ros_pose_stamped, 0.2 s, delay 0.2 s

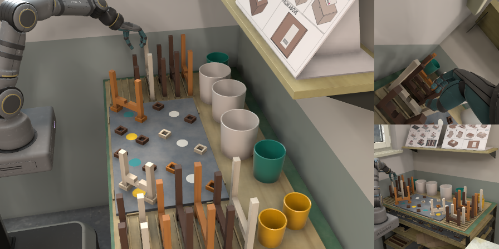R 512 313 220, 14 0 -99, 99 7 14, 24, tips 13 20 105, 20 57 105, 5 58 105. Base. Camera 410 -1181 929, 16 79 -59, 98 -20 -1
pose: {position: {x: 0.5117, y: 0.3126, z: 0.2201}, orientation: {x: 0.681, y: 0.729, z: 0.050, w: 0.050}}
gripper: {position: 0.0245}
thumb: {thumb_x: 0.0125, thumb_y: 0.0204, thumb_z: 0.1048}
index: {index_x: 0.0202, index_y: 0.0572, index_z: 0.1054}
middle: {middle_x: 0.0053, middle_y: 0.0577, middle_z: 0.1052}
base: {forward: 0.0000, left: 0.0000, turn_left: 0.000}

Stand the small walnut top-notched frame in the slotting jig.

pose: {position: {x: 0.5024, y: 0.3316, z: 0.1738}, orientation: {x: 0.709, y: 0.701, z: 0.054, w: 0.054}}
gripper: {position: 0.0247}
thumb: {thumb_x: 0.0126, thumb_y: 0.0205, thumb_z: 0.1048}
index: {index_x: 0.0202, index_y: 0.0579, index_z: 0.1054}
middle: {middle_x: 0.0052, middle_y: 0.0572, middle_z: 0.1052}
base: {forward: 0.0000, left: -0.0001, turn_left: 0.000}
